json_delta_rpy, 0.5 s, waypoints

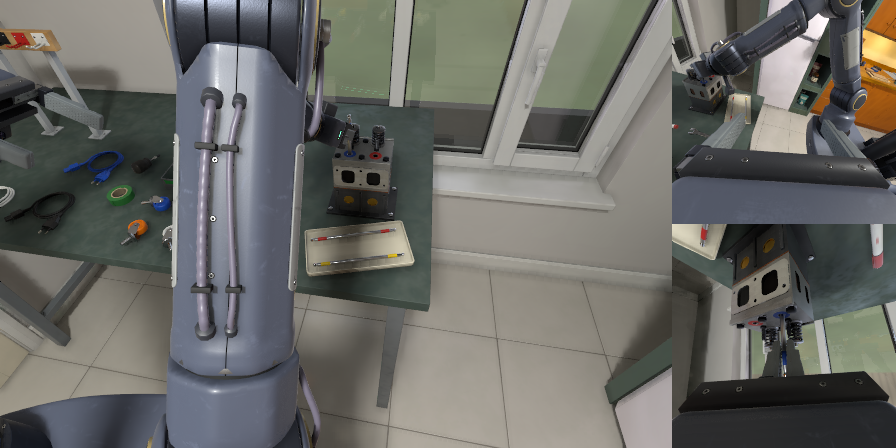R 653 -299 212, 63 -51 -59, 63 78 0, 7. L 398 58 387, -19 -90 -39, -97 12 20, 110. Camera 7 -300 626, 69 3 -73, 0 -100 -4

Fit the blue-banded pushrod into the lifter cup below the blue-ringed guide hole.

{"right": {"position": {"x": -0.3, "y": -0.2, "z": -10.4}, "rotation": {"roll": 0.0, "pitch": 0.0, "yaw": -0.5}, "grip": 0.00}, "left": {"position": {"x": -0.4, "y": 0.2, "z": 0.1}, "rotation": {"roll": 0.0, "pitch": -0.1, "yaw": 0.0}}}
